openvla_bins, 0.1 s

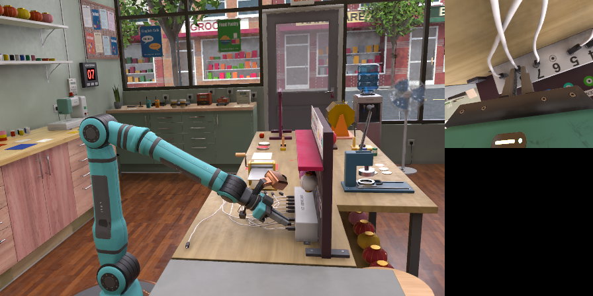R 225 264 1378, 85 53 6, 16 -37 91, 10. Camera 611, -4 -98 -22

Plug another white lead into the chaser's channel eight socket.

131 128 127 128 128 128 0
